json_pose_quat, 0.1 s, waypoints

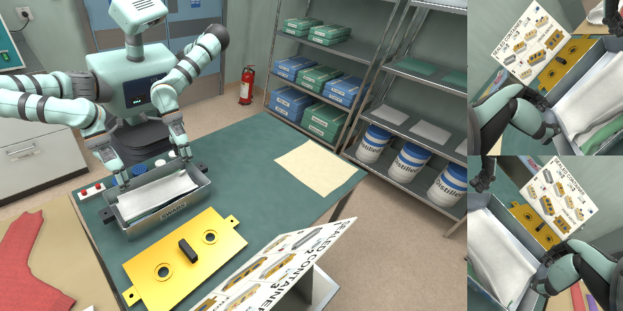R 505 -275 977, -3 0 -100, 100 0 -3, 34, tips 13 16 104, 18 63 105, 4 63 105. L 513 -81 976, -3 0 -100, -100 0 3, 35, tips 13 -15 105, 18 -62 105, 3 -63 105. Base. Camera 1072 -376 1517, -55 53 -65, 65 76 6
{"right": {"position": [0.505, -0.275, 0.977], "rotation": [0.012, -0.708, -0.706, 0.010], "gripper": 0.034, "thumb": [0.013, 0.016, 0.104], "index": [0.018, 0.063, 0.105], "middle": [0.004, 0.063, 0.105]}, "left": {"position": [0.513, -0.081, 0.976], "rotation": [0.011, 0.708, -0.706, -0.010], "gripper": 0.035, "thumb": [0.013, -0.015, 0.105], "index": [0.018, -0.062, 0.105], "middle": [0.003, -0.063, 0.105]}, "base": [0.000, 0.000, 0.000]}

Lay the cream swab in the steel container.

{"right": {"position": [0.506, -0.274, 0.976], "rotation": [0.014, -0.708, -0.706, 0.013], "gripper": 0.035, "index": [0.018, 0.064, 0.105]}, "left": {"position": [0.513, -0.080, 0.976], "rotation": [0.016, 0.707, -0.706, -0.013], "index": [0.018, -0.063, 0.105], "middle": [0.003, -0.064, 0.105]}, "base": [0.007, 0.035, 0.000]}
